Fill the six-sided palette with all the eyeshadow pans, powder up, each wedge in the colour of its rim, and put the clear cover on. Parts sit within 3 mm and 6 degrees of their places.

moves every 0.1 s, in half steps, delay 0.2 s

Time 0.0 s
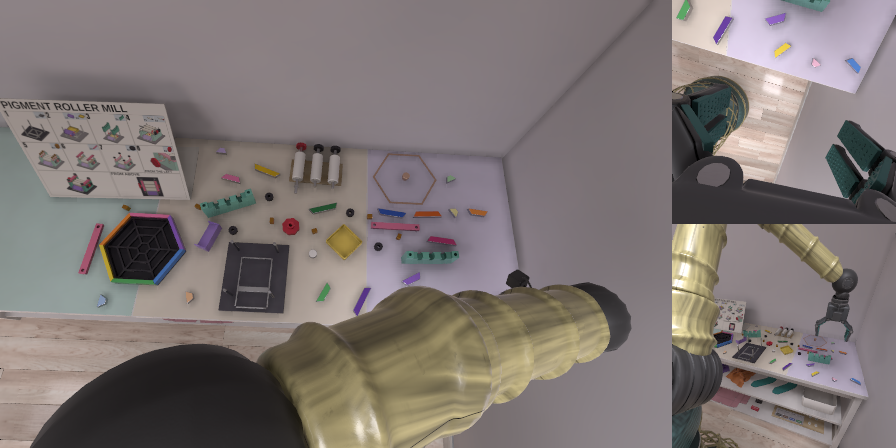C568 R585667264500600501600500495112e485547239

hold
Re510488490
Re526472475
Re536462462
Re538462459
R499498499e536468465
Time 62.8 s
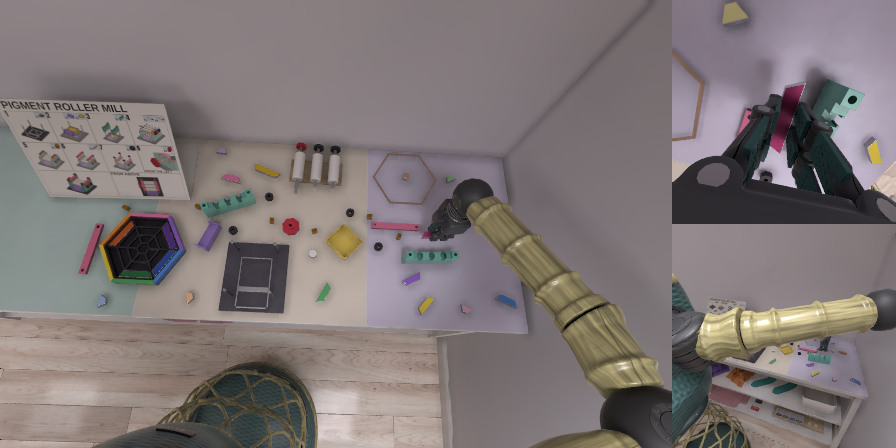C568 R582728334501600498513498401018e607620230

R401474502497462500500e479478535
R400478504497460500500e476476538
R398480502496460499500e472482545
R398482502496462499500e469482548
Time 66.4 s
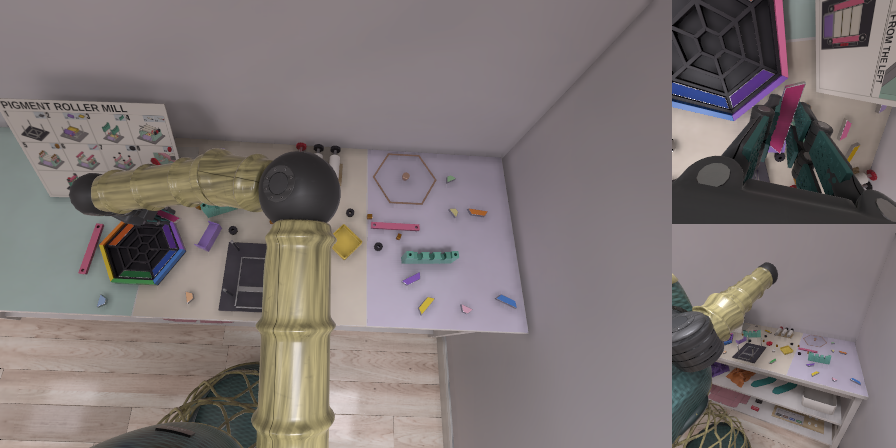C568 R388721342511596524536474590018e487615306

R449536503503474500500
R465542501504476501500e476534504
R482542501501480501500
R494536500501484501500
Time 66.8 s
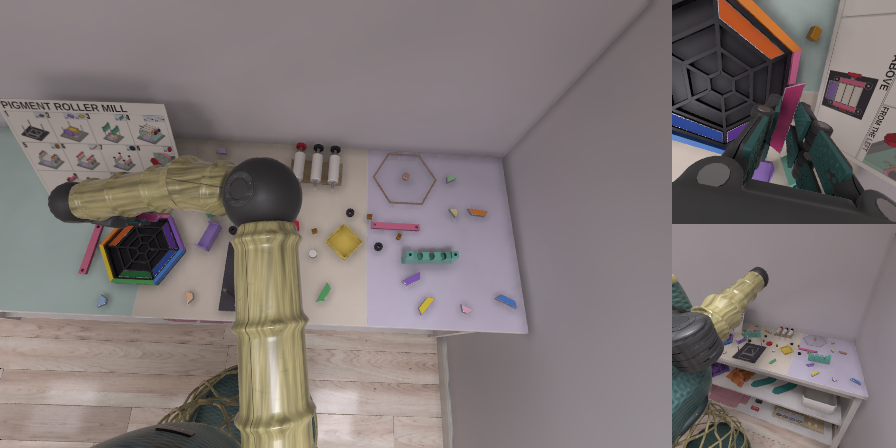C568 R374729342506596528516472595018e477621307

R500528500501488501500
R500520500501492501500
hold
R500502500
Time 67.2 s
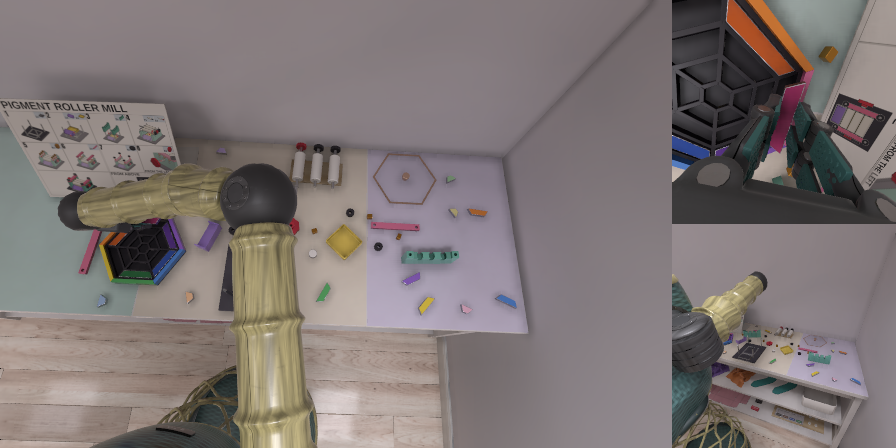C568 R373736342502596529505471595018e476625307

hold
hold
R500510500
R500520500e497520503
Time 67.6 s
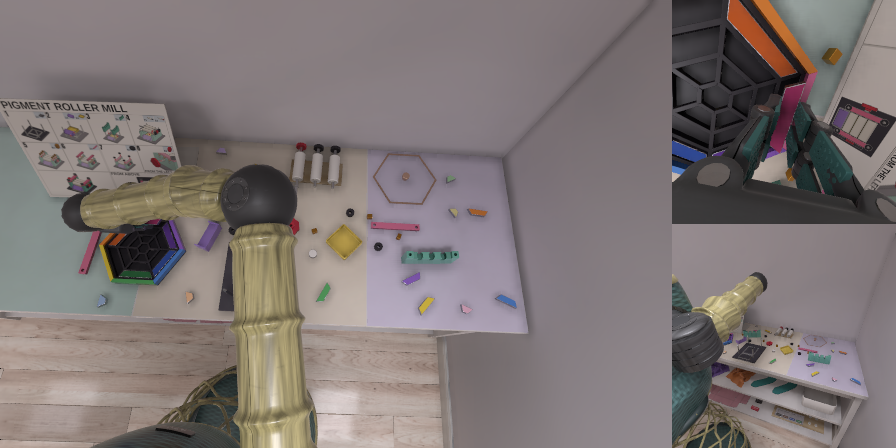C568 R373737342501596529504470595018e476625307

R499522499
R500518497500500500510
R501510499500500500506
R500502500
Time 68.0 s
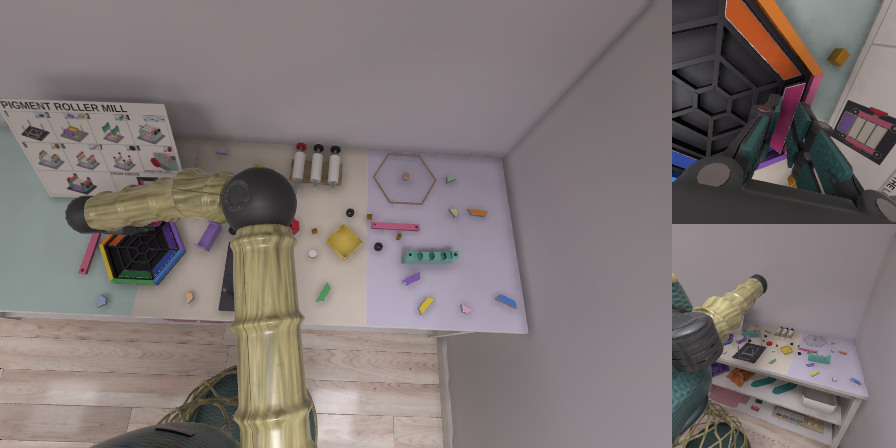C568 R372741342501596529504471595021e476628308

hold
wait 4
R501500501
hold
hold
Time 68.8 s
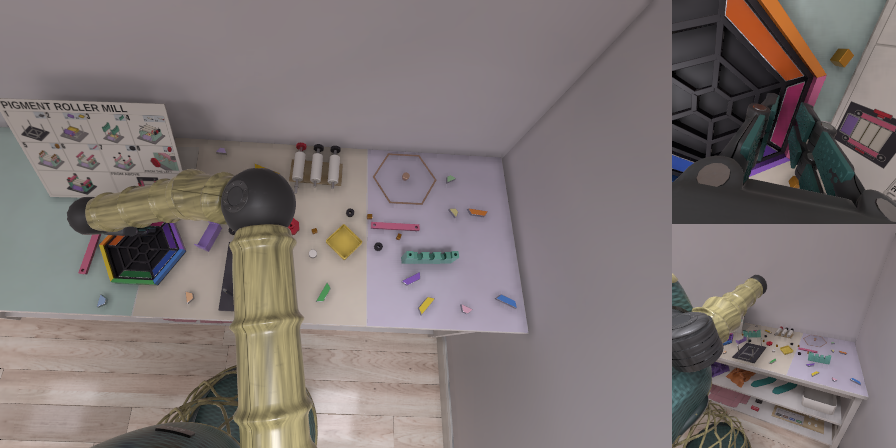C568 R372742342501596529505471595024e476629308

hold
R506472503500502500500
R516446507497504500508e524472499
R541434524494506500500e550468499
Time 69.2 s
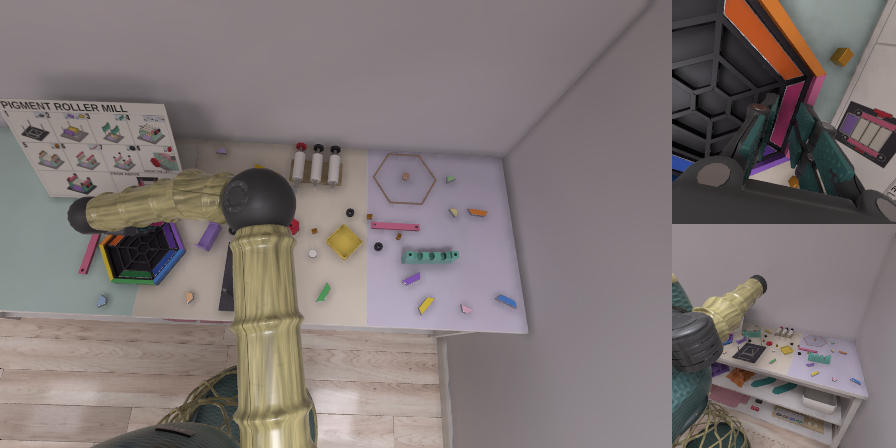C568 R373740342502596529505471595024e476627308

R566442538492508500500e569472499
R586454553490510501500e578478499
R593472554490510501500e582490498
R595484556492510500500e578500496
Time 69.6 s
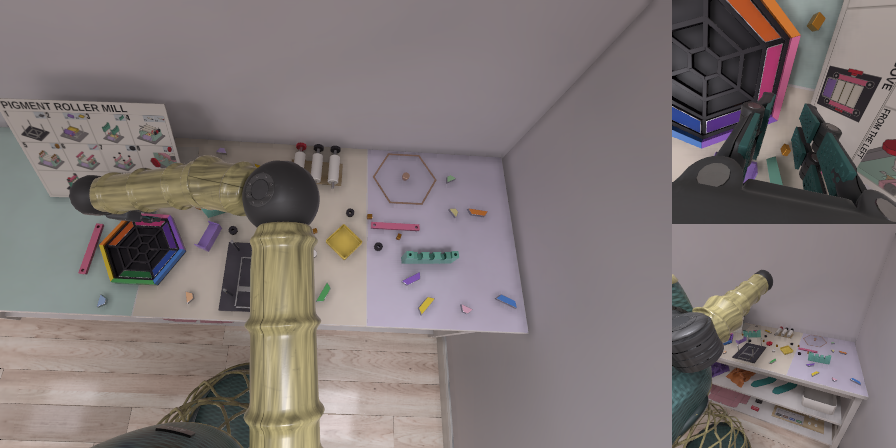C568 R386727350503597524511476596032e490621307

R594490558492512500500e571502495
R594494558492512500500e569508493
R596498557493510501500e566512493
R596500557492510503500e564518493
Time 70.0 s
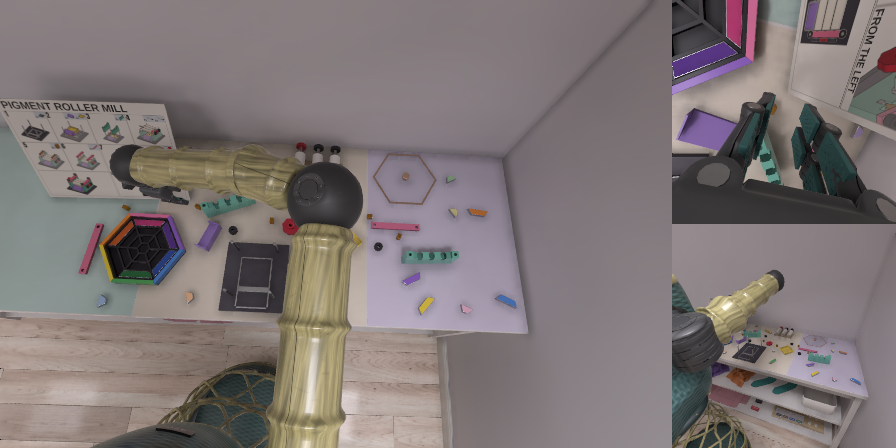C568 R406725362503598517518482597032e505622306

R596502557492510503500e555516493
R596504557492510500500e551518492
R595506556493510501500e548520492
R593508557493510501500e542522492
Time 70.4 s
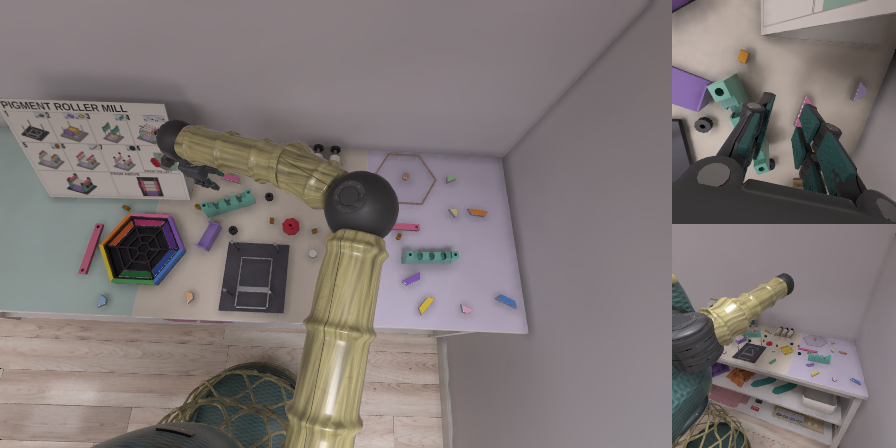C568 R427725374503599511526489596032e518625305

R590510554493510501500e535524493
R579514548493508501500e530528493
R571520543494508503500
R556528534496506501500
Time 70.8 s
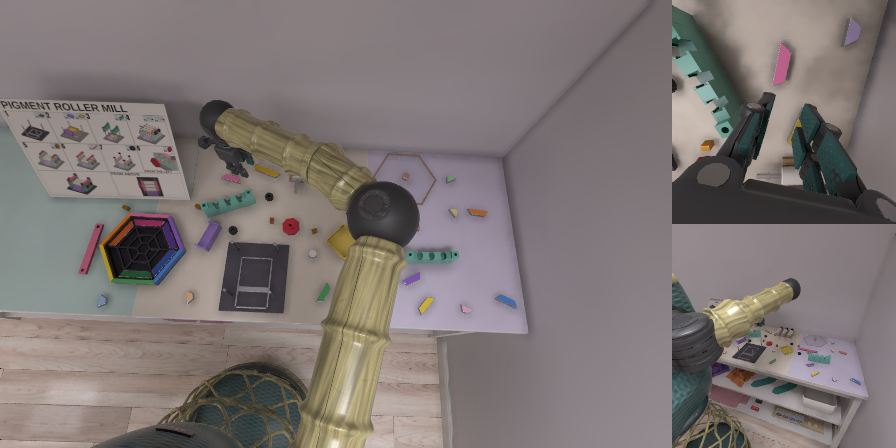C568 R447727386502600505533495594032e527631303

R544534527497506500500
R524538516497504500500
R508536506497504500500
R501530499e497526503
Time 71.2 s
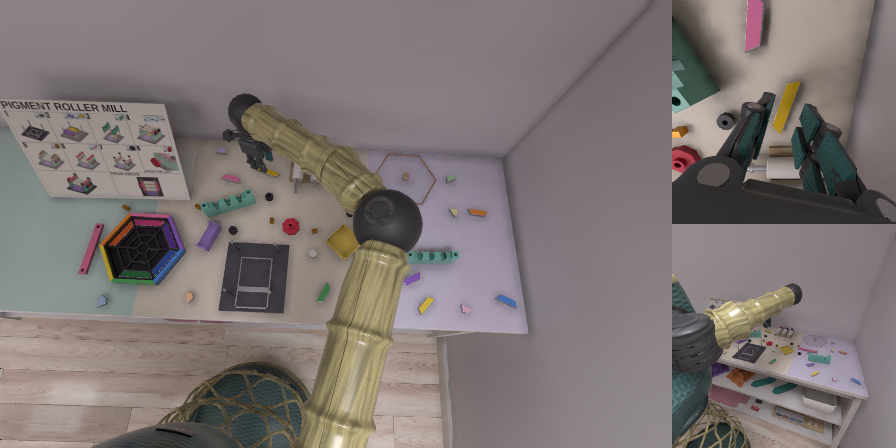C568 R456735392500600501537499593032e528637303

R500522497500502500500e500520500
R500512500
hold
hold
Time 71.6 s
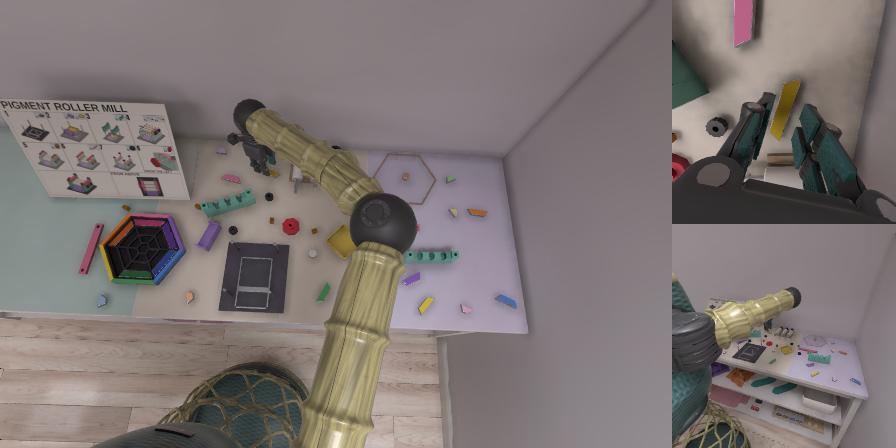C568 R457740391500600500538500592032e527641303

hold
R499514499499502501500
R499528499
R499528499
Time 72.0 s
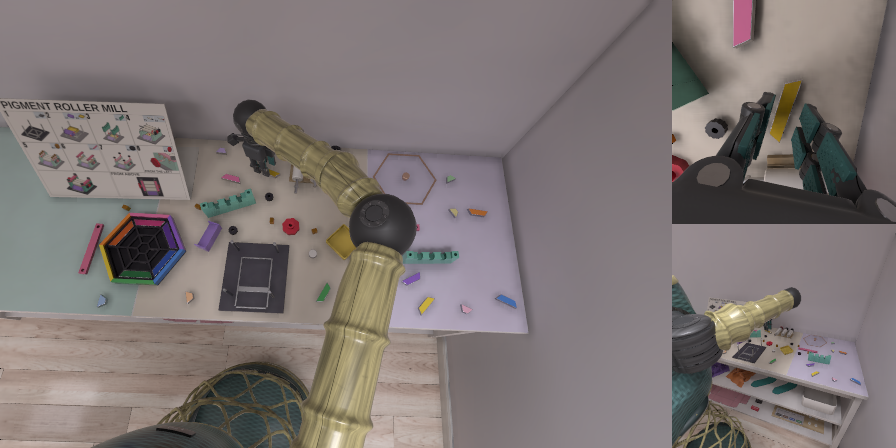C568 R456740392500600500539500592032e527641304

R499516499
R499506499
hold
R500500500500500500480
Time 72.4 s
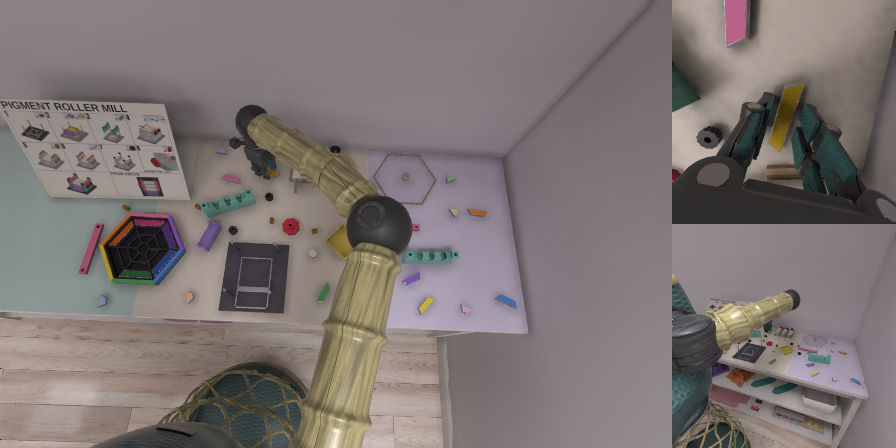C568 R456745391500600500539500592032e526643304

hold
hold
hold
hold
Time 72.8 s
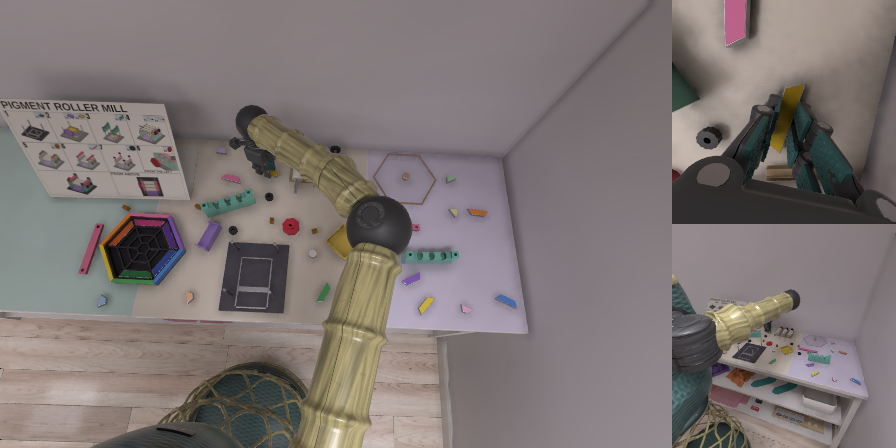C568 R456745391500600500539501592018e526643304

hold
R497478497501494499490
R493454496501488499500e510474496
R482440487503476500500e511468497
R472442477504468499500e510462496
R459452467504464499500e501462499
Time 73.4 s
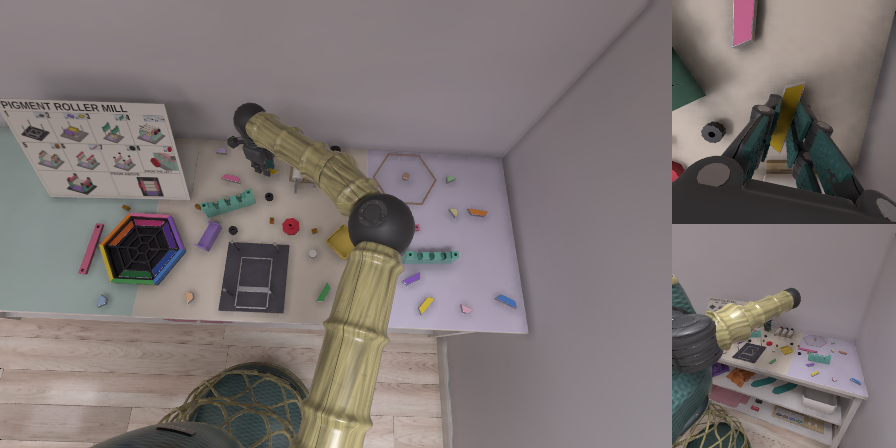C568 R455739391500600500533499594018e528639303

R451460462504462499500e499468499
R445466462503462500500e496472499
R444476457503462500500e494482500
R442480456504462501500e493484501
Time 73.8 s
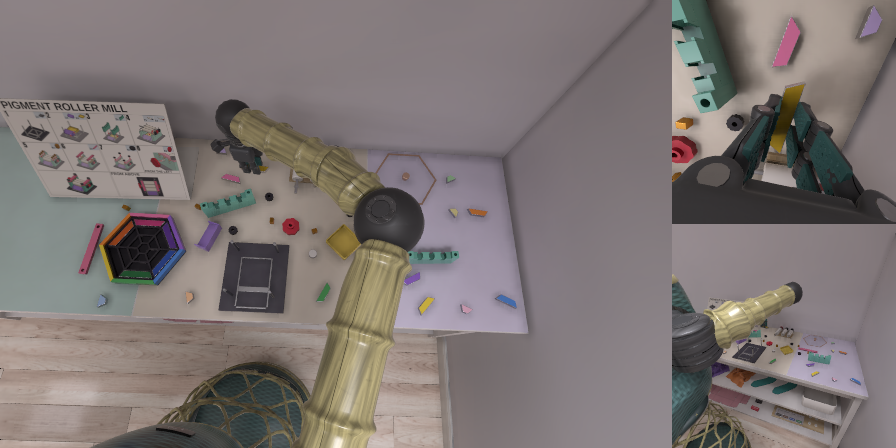C568 R446729384500600505506495600018e528631303

R441484454504462501500e489486503
R439486456504462501500e489492503
R439490456504462501500e489496503
R438492454504462501500e484496504
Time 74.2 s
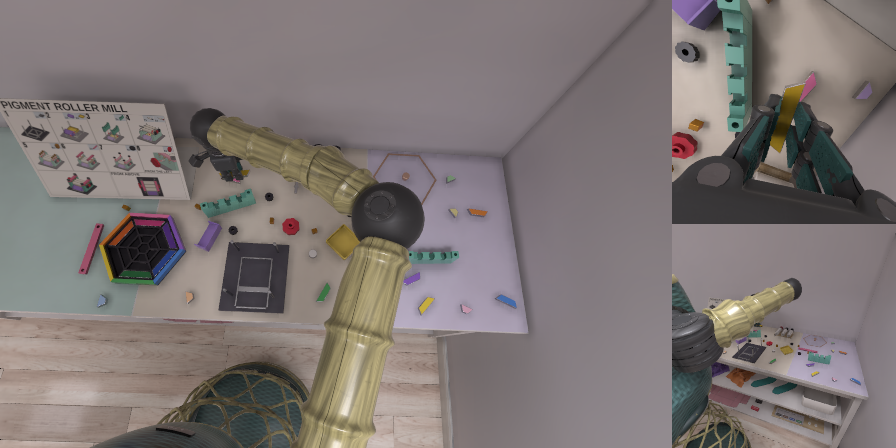C568 R434725374499600508478492597018e526628303

R441494454504462501500
R441496454503462503500
R439496456503462503500
R439498456503462503500e480506506
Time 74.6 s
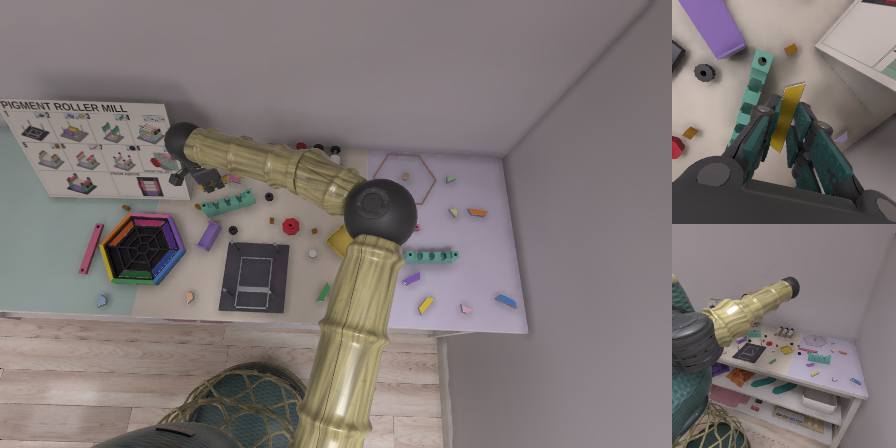C568 R420723365495599510451489587018e522627304

R439498453503462503500e483512506
R439500453503462506500
R441498454503462506500
R439502453501462504500
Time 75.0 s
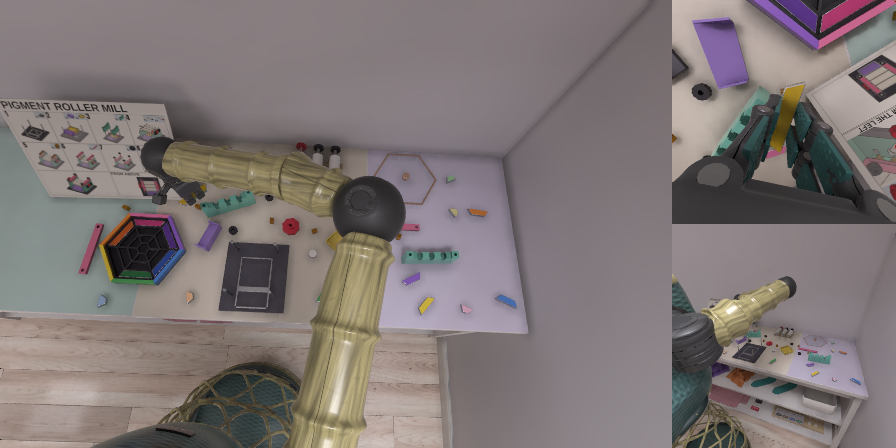C568 R407723355490599510429486569018e518628305

R439502456503462503500e473514507
R438502454501462504500e473518507
R439502453503462506500e470518507
R441502454503462506500e472512506
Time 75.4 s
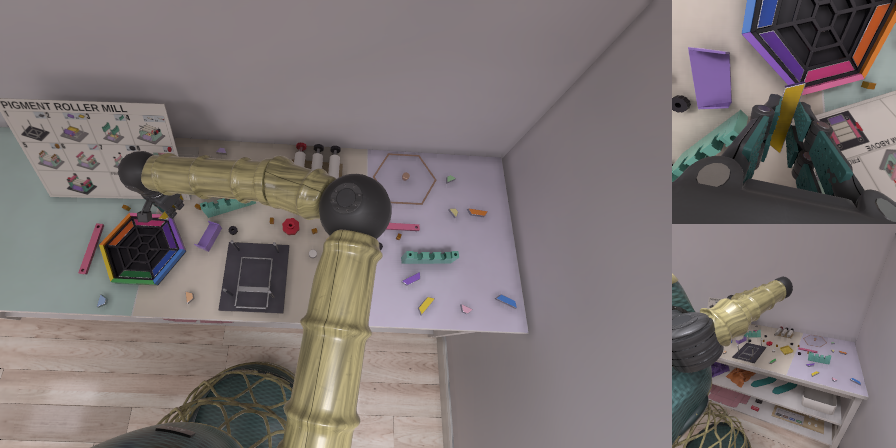C568 R394723346485598509413482546018e512630307

R441502454501464504500e469514506
R439502456500464506500e469520506
R439506456500462506500e466522506
R441508454500462506500e463524505
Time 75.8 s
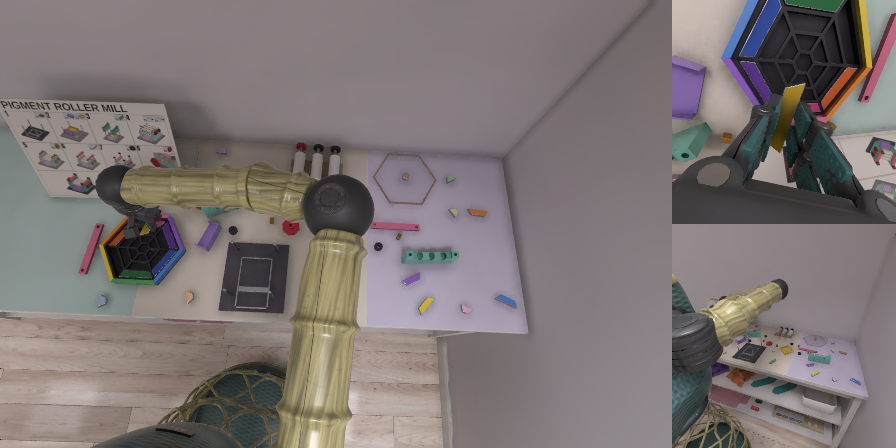C568 R381724336479598505404479520018e505633308

R441508454500462506500e458526505
R441510454500462506500e459528504
R444514457500464506500e460528505
R449516460499468504500e460532503
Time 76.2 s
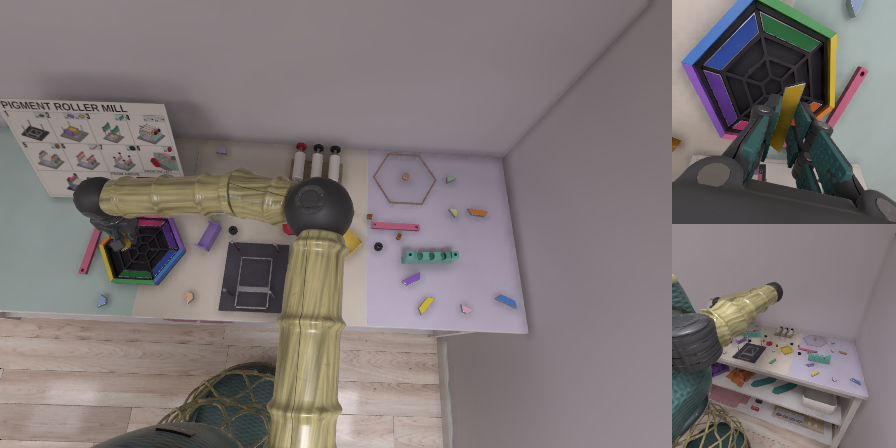C568 R368725326475597498403475492018e496638309

R458518466499472504500e465528501
R469524474499474504500e475532500
R479530484500478503500e484534499
R489530491500482503500
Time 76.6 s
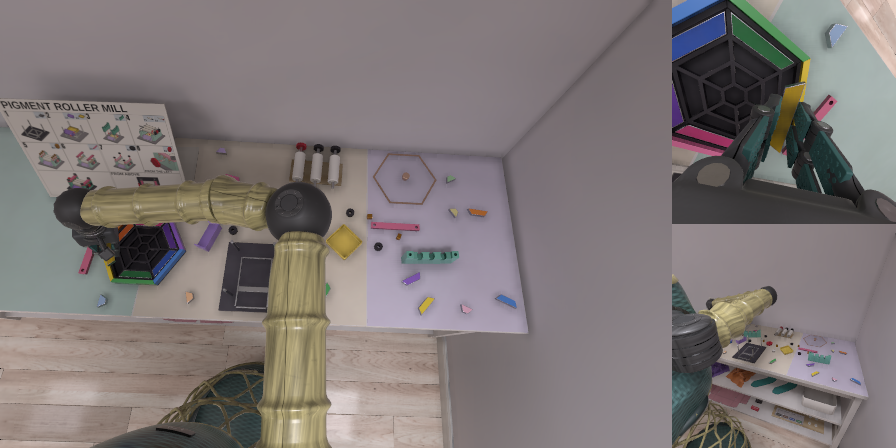C568 R358730318474596492409472470018e489645309

R496530496500484503500
R501522499499488501500
R503514500500492500500
R501506501
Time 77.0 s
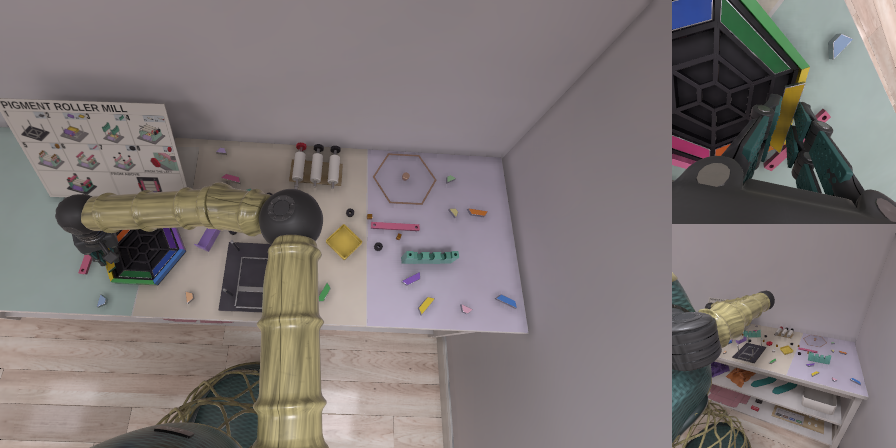C568 R356736316473595487414470458018e487650309

R500502500
hold
hold
R500506500
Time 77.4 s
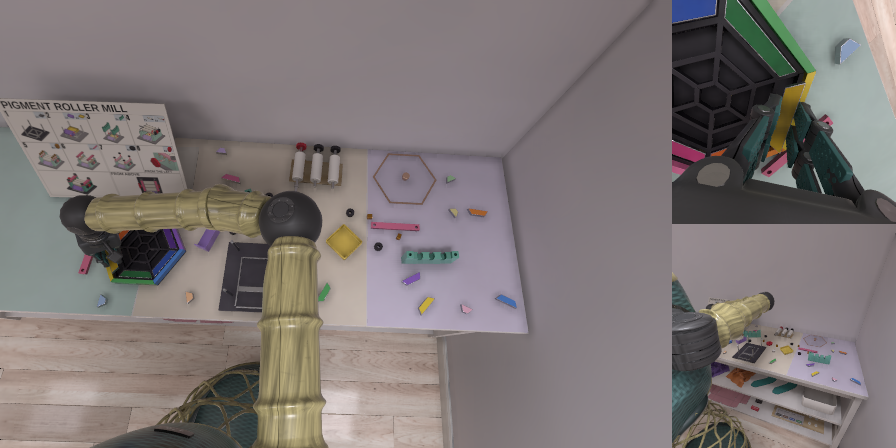C568 R356737316474596487415471456018e487651309

R501514499499500499500
R501518499
R500518500
R500514500
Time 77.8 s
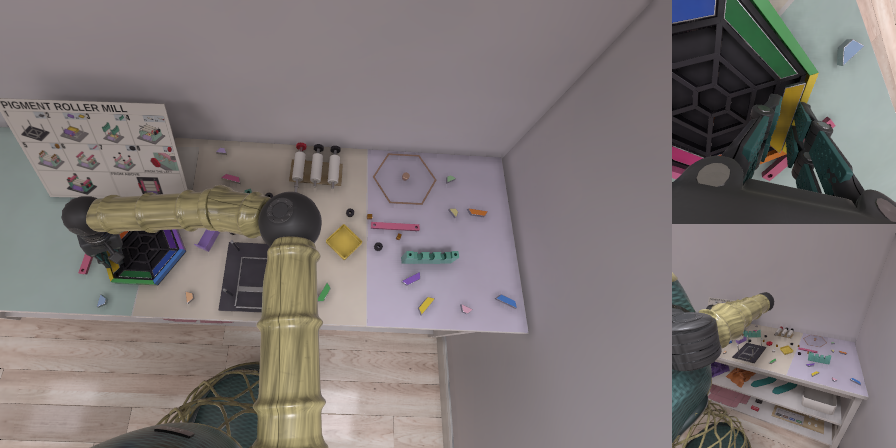C568 R357740316474596486415471456018e486652309

R500510500500500500510
R500504500500500500506
hold
hold
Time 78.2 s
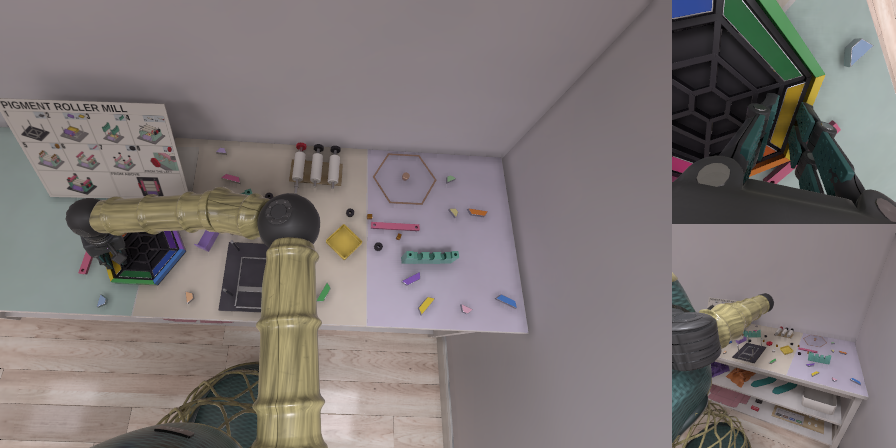C568 R357742316474596486415471456027e486653309

hold
hold
R504472499501502499500e507486501
R510444499501506499508e517464503
R530422496501510499500e540444503
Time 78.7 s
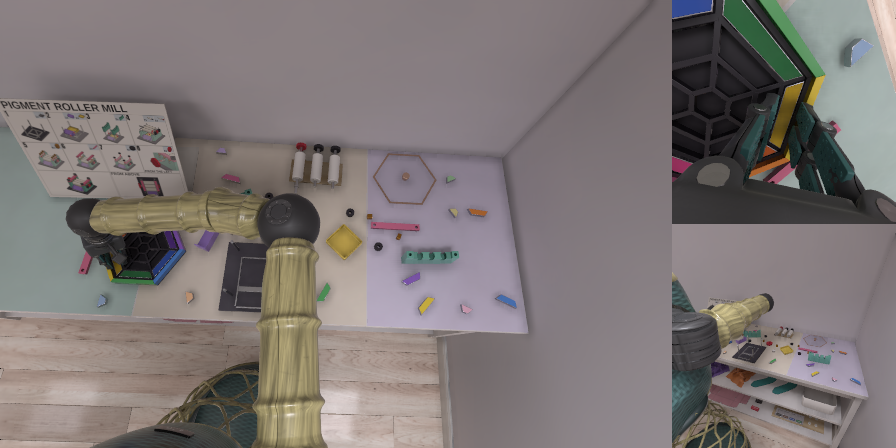C568 R357740316474596487415471457024e486652309

R554418492500514497500e558436502
R576424489501516496500
R592440488501516496500e591444492
R602456486500516494500e595458488
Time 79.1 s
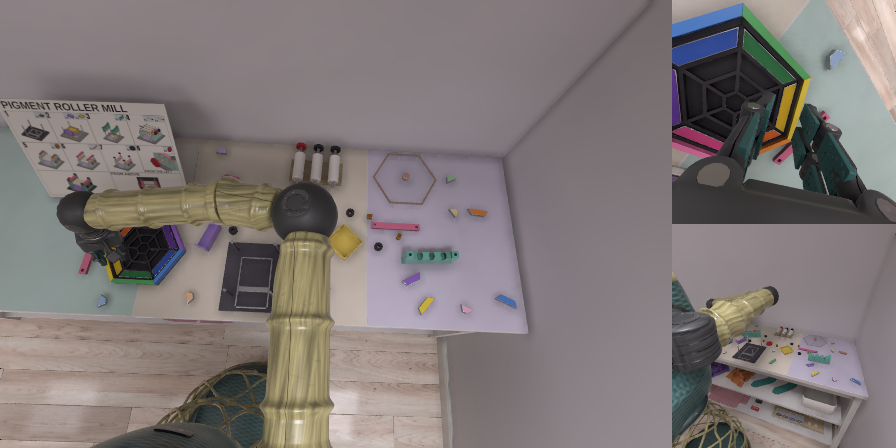C568 R367724315475596491410473465032e498638309

R605468486499516496500e600464482
R606478485499516496500e599464478
R610484484499516496500e602470472
R612488485500516494500e596472469
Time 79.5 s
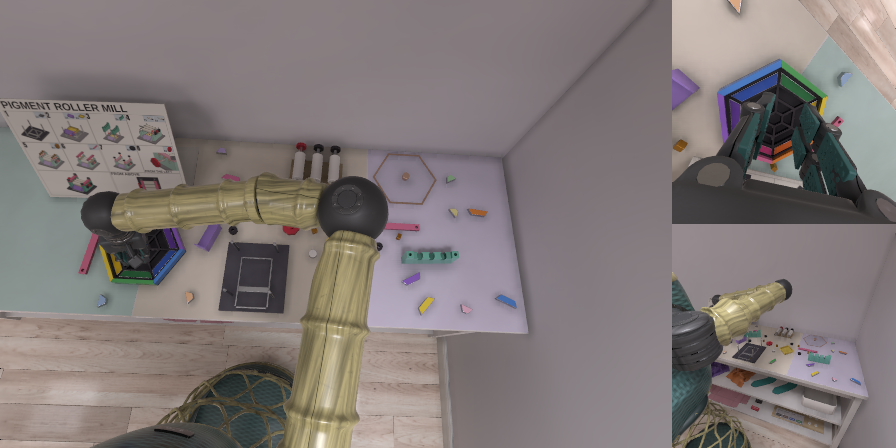C568 R389716312476597494406476476032e519630305

R612494485500516494500e595478465
R610496484499516496500e598480459
R610498484499516496500e594484455
R612500485500516494500e595486451
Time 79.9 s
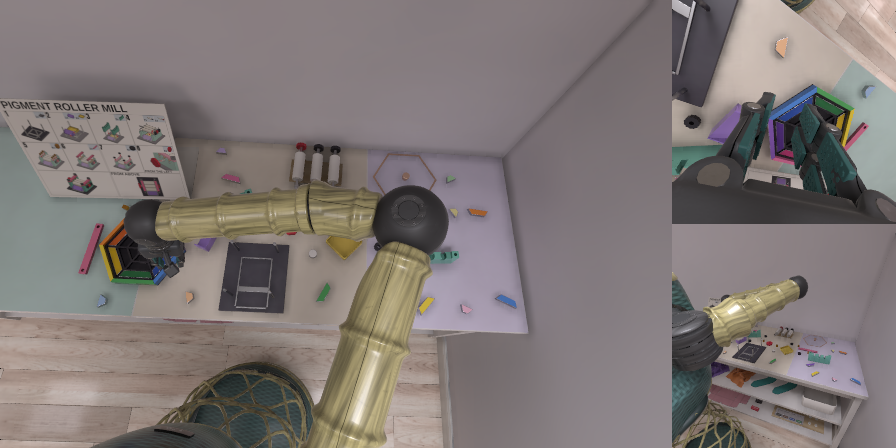C568 R413714309478598498403478487032e540624297

R612504485500516494500e594488447
R610506484497516494500e592490442
R610506484497516494500e588492438
R612508485499516496500e589494431
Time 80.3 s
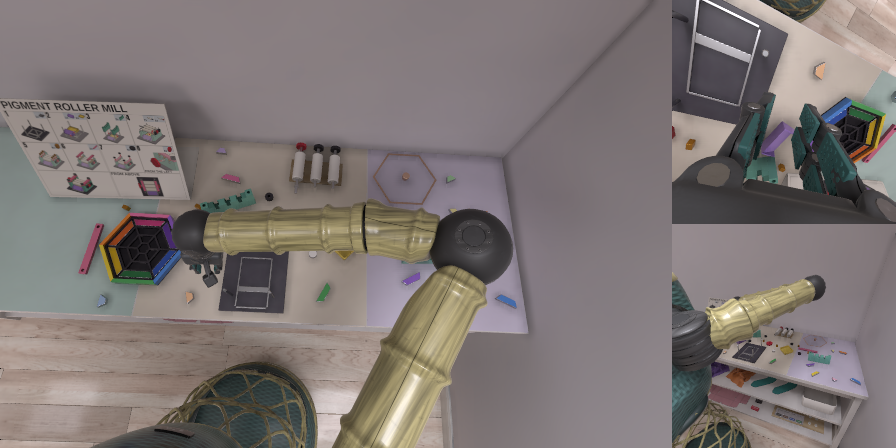C568 R437714305481598500402481499032e561622286

R610508486500516494500e587498428
R609508485500516494500e581502425
R609510485497516494500e580502421
R612510485497518494500e577504415
